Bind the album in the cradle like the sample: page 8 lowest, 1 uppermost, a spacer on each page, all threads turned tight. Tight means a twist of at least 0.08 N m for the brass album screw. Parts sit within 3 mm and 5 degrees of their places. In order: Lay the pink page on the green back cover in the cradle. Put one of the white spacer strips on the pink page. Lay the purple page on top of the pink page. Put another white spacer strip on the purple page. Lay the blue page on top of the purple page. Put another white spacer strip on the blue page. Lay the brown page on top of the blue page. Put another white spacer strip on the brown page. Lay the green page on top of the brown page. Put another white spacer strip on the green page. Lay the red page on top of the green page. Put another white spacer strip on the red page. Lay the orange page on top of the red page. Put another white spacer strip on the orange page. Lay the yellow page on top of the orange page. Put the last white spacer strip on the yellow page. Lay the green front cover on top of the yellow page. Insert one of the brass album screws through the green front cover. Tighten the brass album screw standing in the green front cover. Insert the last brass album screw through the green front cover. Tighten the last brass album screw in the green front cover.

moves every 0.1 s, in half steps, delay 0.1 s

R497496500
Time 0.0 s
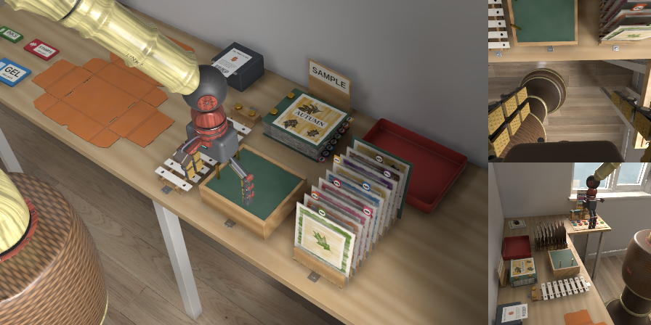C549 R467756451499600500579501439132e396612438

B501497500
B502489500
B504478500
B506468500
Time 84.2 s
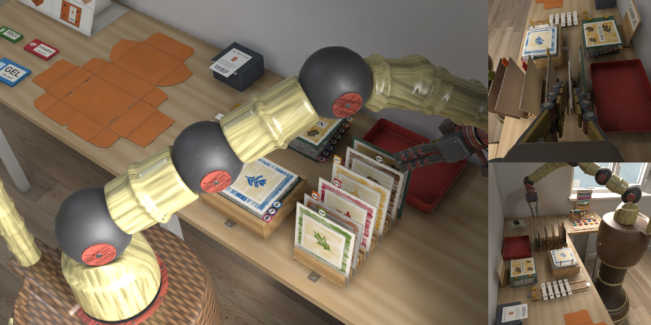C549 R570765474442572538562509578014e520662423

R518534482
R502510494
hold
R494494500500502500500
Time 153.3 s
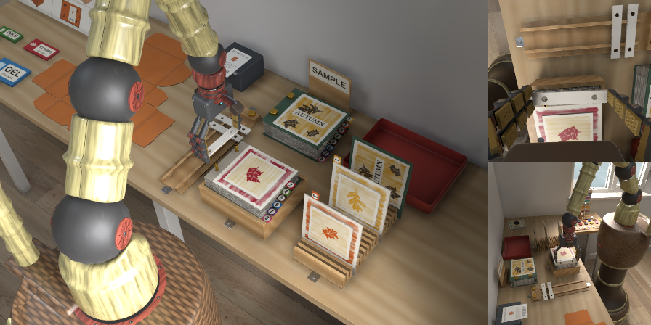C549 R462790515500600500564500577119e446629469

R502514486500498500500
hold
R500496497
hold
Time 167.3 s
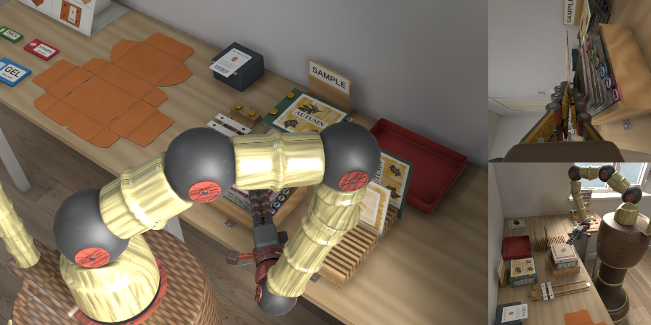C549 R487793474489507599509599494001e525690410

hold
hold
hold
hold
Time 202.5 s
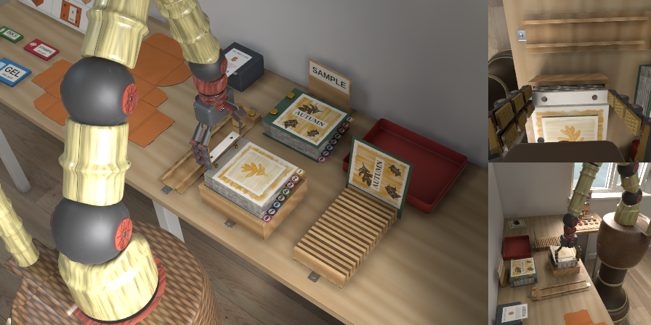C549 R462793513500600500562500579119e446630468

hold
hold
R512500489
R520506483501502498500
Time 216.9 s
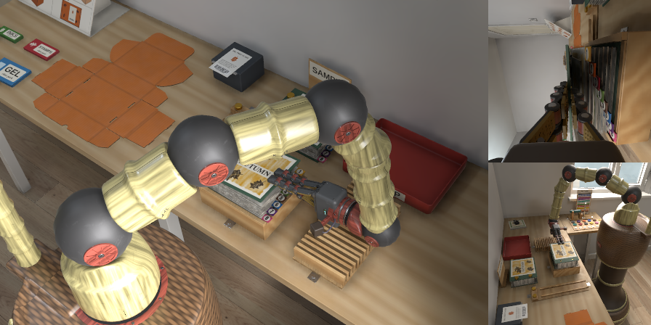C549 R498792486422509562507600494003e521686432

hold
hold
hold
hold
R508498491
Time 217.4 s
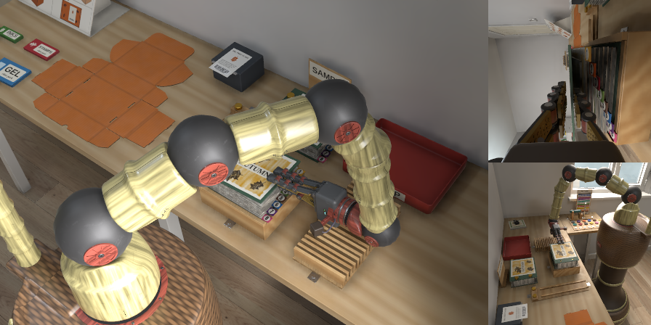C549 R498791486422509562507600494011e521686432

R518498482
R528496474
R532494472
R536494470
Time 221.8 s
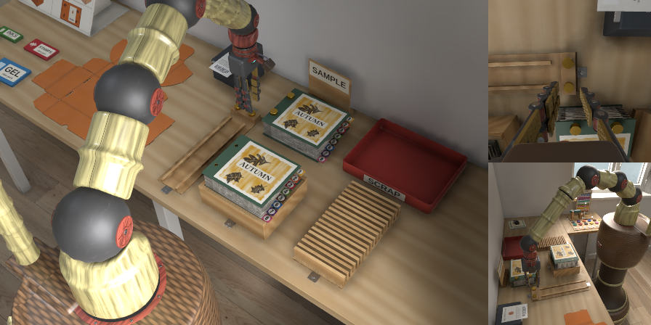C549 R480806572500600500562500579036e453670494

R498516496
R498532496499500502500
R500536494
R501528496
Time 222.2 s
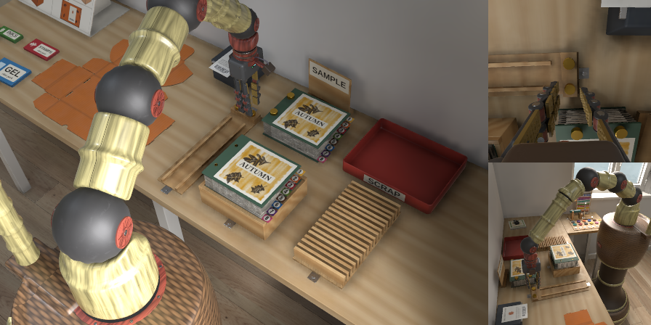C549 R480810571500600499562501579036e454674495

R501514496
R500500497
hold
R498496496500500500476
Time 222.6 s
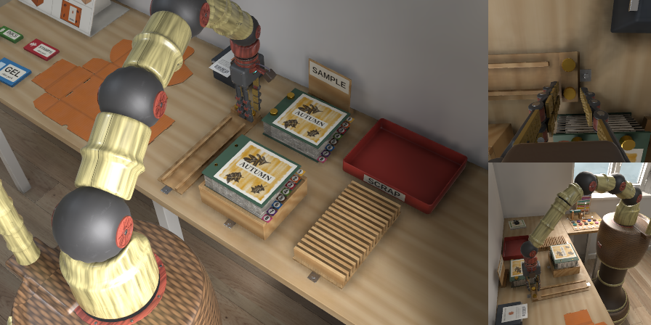C549 R480814571500600499562501579036e454677495

R500496497
hold
hold
hold
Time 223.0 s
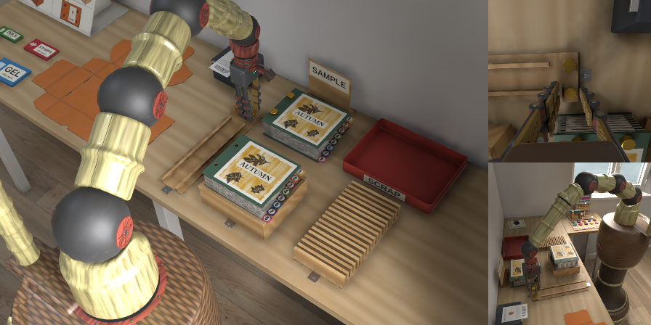C549 R480814571500600499562501579033e454677496

hold
hold
hold
hold
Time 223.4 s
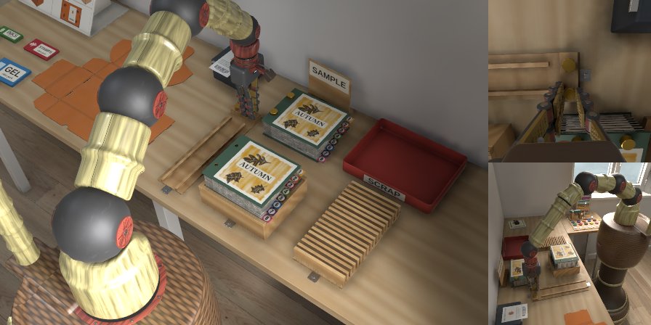C549 R480814571500600499562501579019e454677496

R500496497500500500490
hold
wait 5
R501496496
R502496494
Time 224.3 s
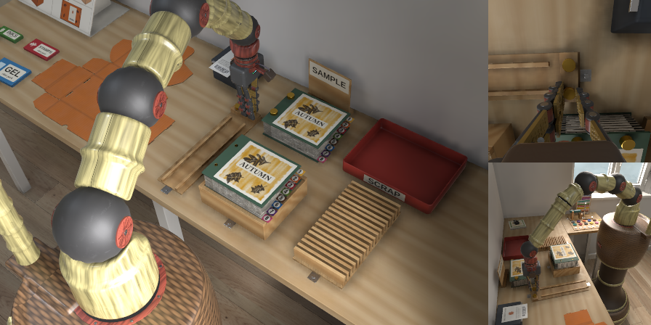C549 R480814571500600499562501579019e454677496

hold
hold
R501478493
R499460492500496500500
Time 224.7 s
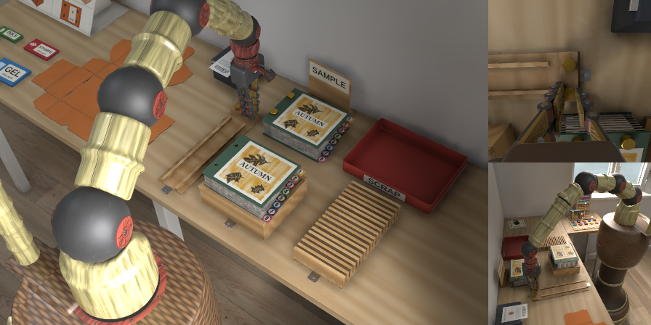C549 R480814571500600499562501579019e454677495

R499444483500484500500
R494438476500472500500
R492432475500466500500
R491432474500464500500
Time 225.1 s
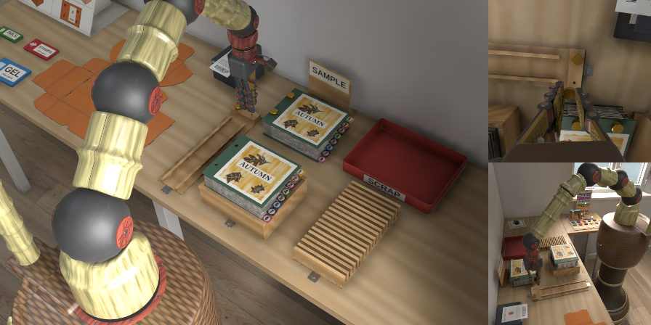C549 R480803568500600500550500587019e453667492

R491436471499464502500
R492442467499464502500
R489450461500464500500
R487456457498464499500
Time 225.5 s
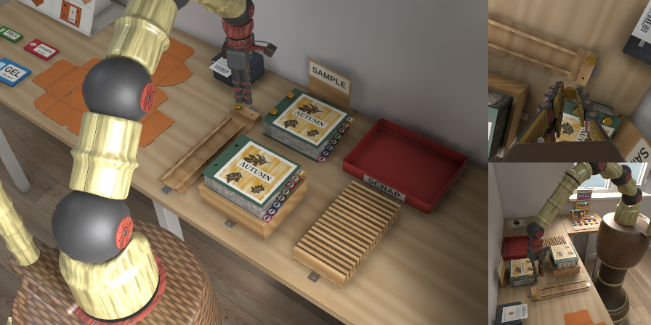C549 R477790561500600501524500597019e451654486

R485464450497464500500
R483472446499464502500
R481482439500464500500
R481490433500464500500
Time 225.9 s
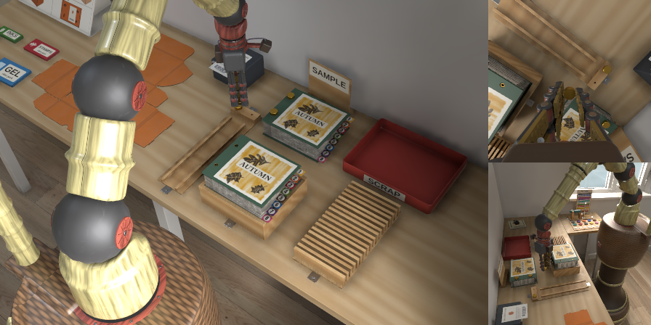C549 R474784551500600500497500600019e449644479

R479494432499462502500
R479494432499462502500
R479494432500464500500
R478496431498464499500
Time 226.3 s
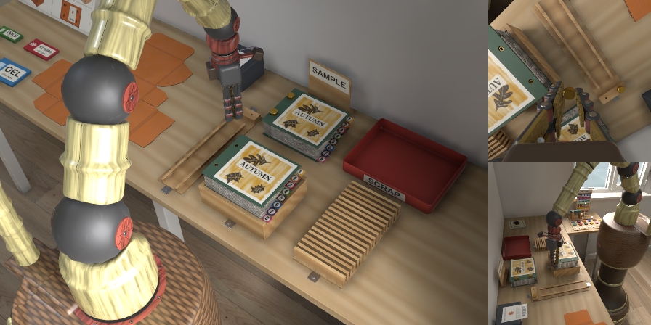C549 R469783536500600501469499595019e447636472

R478496431497464500500
R478496431499464502500
R479496432500464500500
R481496431500464500500
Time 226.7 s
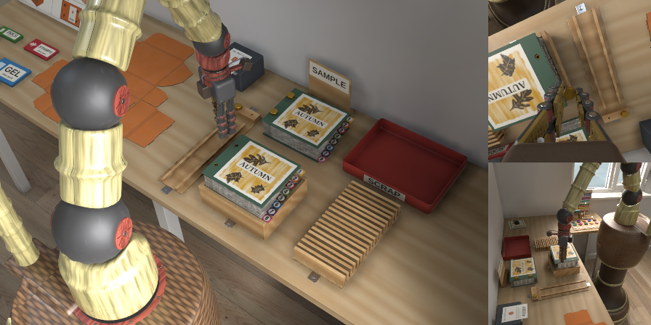C549 R464783522500600500444500583019e445630465

R479496432499466502500
R479496435499468502500
R483502443500474500500
R486510451500482500500
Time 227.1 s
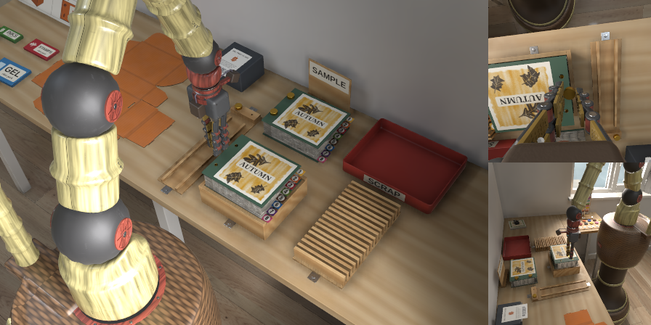C549 R460783508500600500425499566019e443625458

R489516461
R490518468498498499500
R496512480
R498502490500500500500
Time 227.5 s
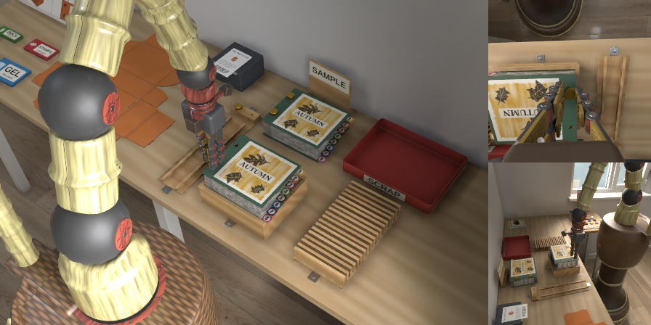C549 R457787500500600500421500562019e442624457

R500496497
hold
hold
hold
R508498507
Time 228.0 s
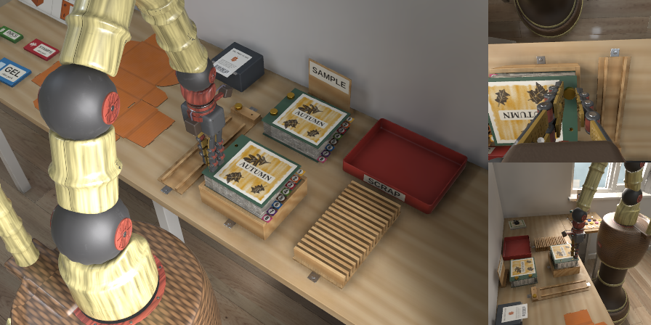C549 R457788500500600500421500562019e442625457

R515498516
R512500513
R503502503
R498502496
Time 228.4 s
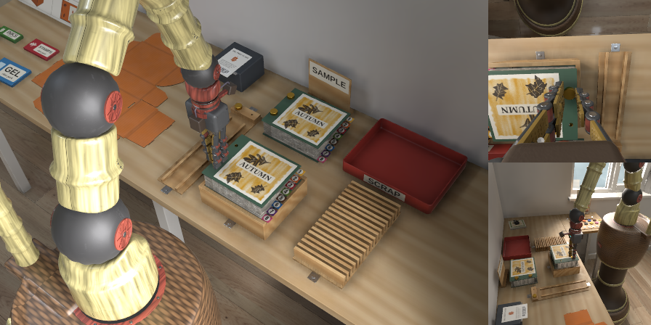C549 R459788503500600500421500562019e443626458

R498502496
R500504497
R501504498
R501502496
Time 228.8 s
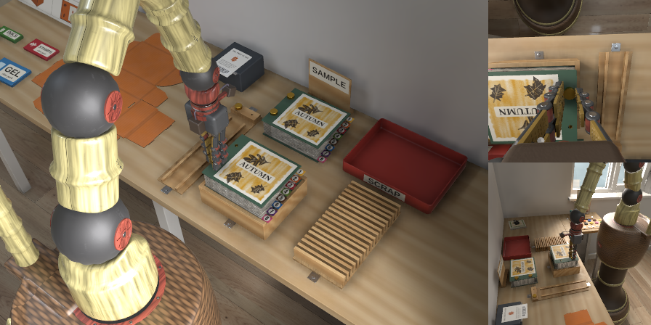C549 R459789503500600500421500562019e443627459

hold
hold
R501500496500544500500
R501500496500590500500
R501500496502608501500
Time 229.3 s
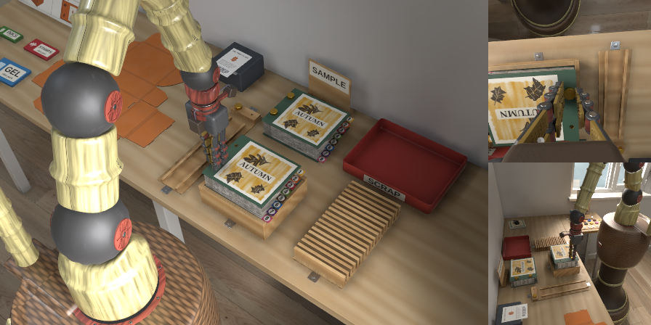C549 R459789503500600500430500571019e443627459

R501500496502610501500
R501500496500610500500
R501500496500610500500
R501500496500610500500
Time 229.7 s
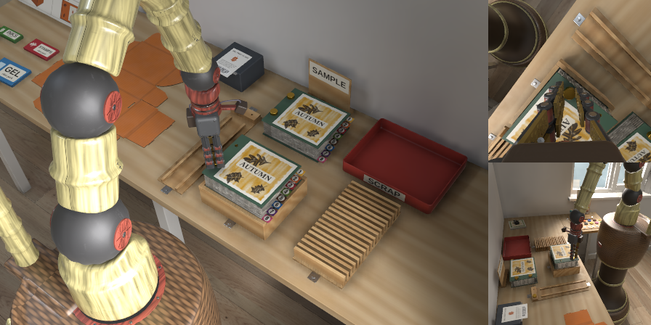C549 R459789503500600500503500600019e443627459

R501500496500610500500
R501500496502610501500
R501500496502610501500
R500500494500610500500
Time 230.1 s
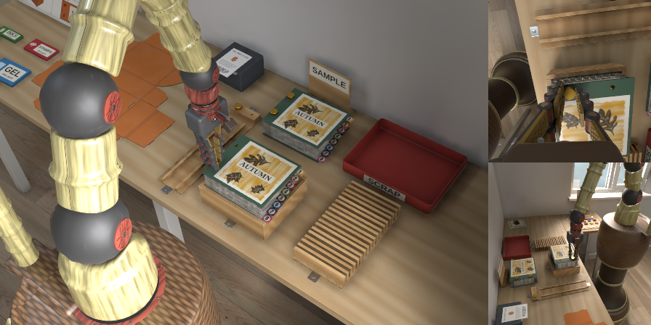C549 R459790503500600500575500566019e443627459

R500500494500610500500
R500500494502610501500
R500500494502610501500
R500500494500610500500
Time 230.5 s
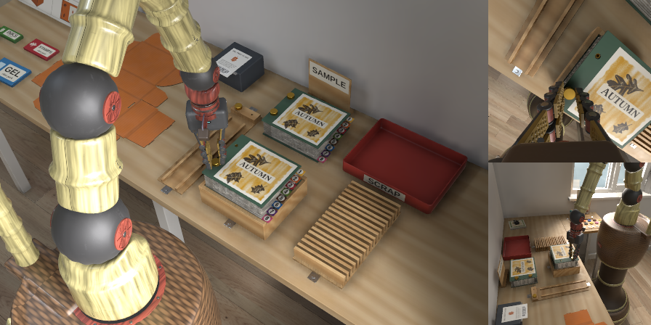C549 R459790503501600500600500490019e443627459

R498500496499610502500
R498500496500610503500
R498500496502610501500
R498500496502610501500
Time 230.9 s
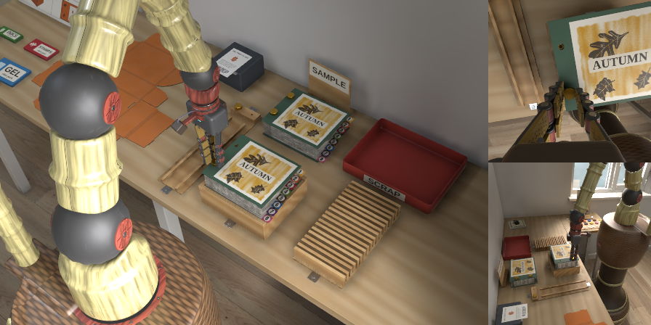C549 R459790503500600500561499421019e443627459

R498500496502610501500
R498500496502610501500
R500500497502610501500
R500500497502610501500
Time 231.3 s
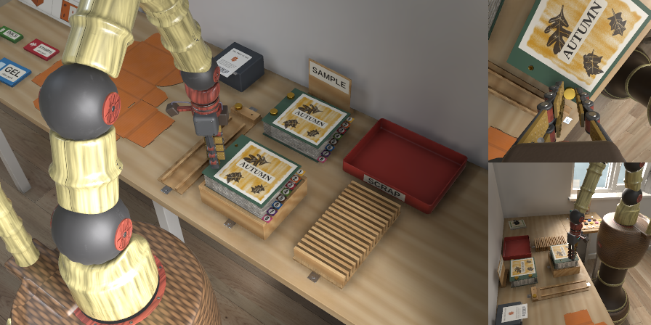C549 R459790503500600500484500401019e443627459

R500500497500610500500
R500500497500610500500
R500500497503610500500
R500500497503610500500
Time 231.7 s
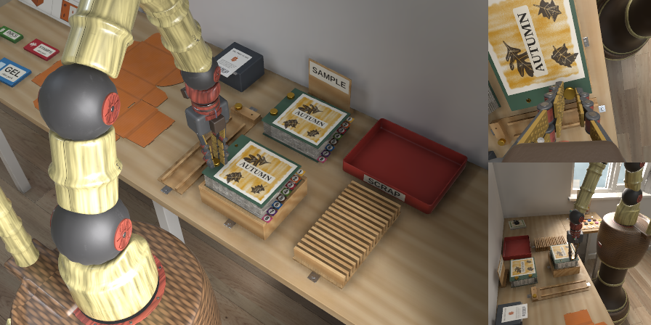C549 R459790503500600499417499444019e443628459

R500500497500602500500
R500500497500564500500
R500500497500524500500
hold
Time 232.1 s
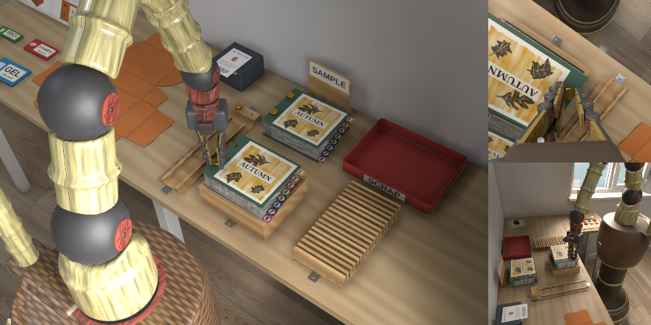C549 R459790503500600500400500508019e443628458

hold
R500500497500500500511
hold
hold
hold
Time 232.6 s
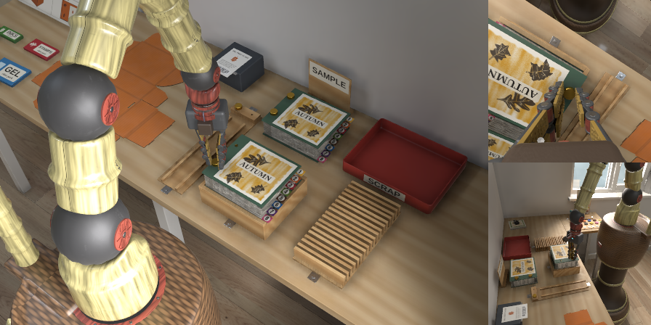C549 R459790503500600500401500510020e443628458

hold
hold
R501494496500492500500
R501496496500454500500
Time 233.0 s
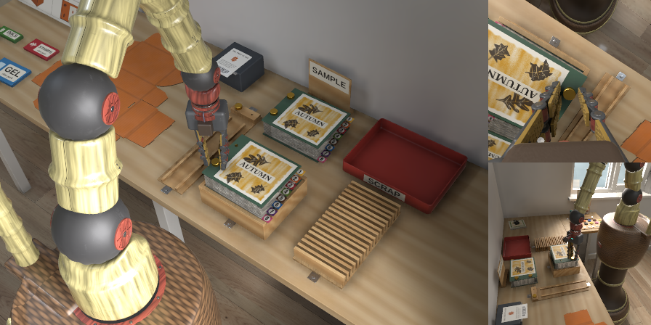C549 R459790503500600500400500510030e443628459

R500496497500414500500
R501498498500394500500
R501496498500390500500
R500496497500390500500
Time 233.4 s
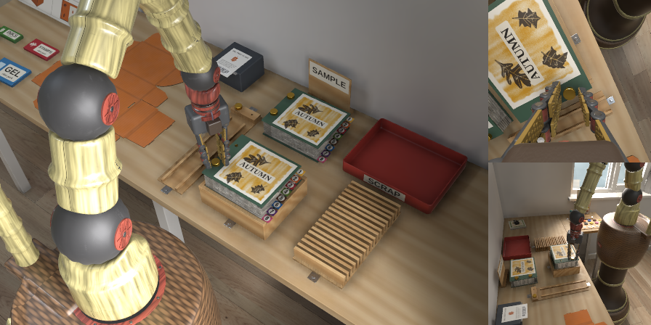C549 R459790503500600499414500448030e443628458

R500496497500390500500
R501498496499390502500
R500498497499390502500
R500498497500390500500
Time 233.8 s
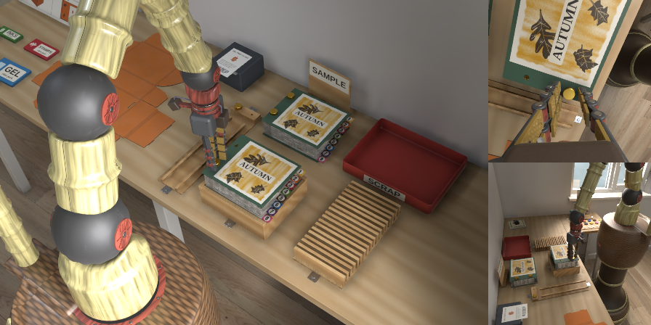C549 R459790503500600499480499402030e443628458

R500496497500390500500
R501496496500390500500
R500496497500390500500
R500498497499390502500
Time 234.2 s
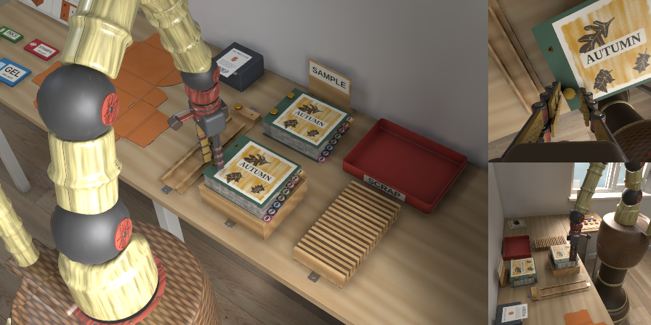C549 R459790503500600499559499419030e443628458

R501498498499390502500
R503498497500390500500
R501496496500390500500
R498496496500390500500
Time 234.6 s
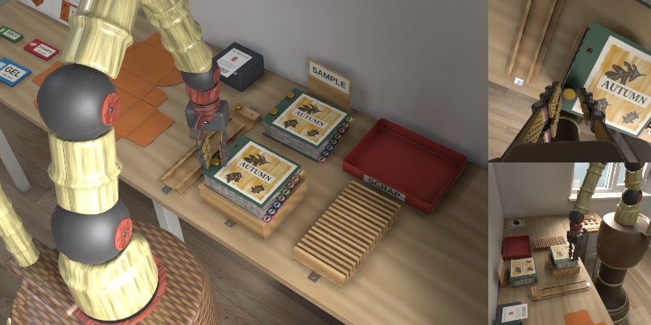C549 R459790503500600499599500489030e443628458

R500496497500390500500
R500498497500390500500
R501498498500390500500
R500496497500390500500
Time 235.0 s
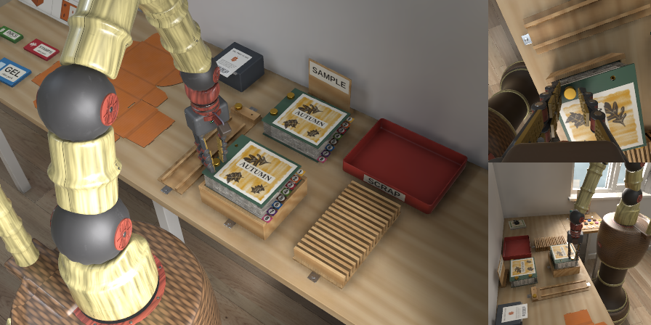C549 R459790503500600499575500566030e443628458

R500496497500392500500
R500496497500392500500
R500498497500390500500
R501496498500390500500
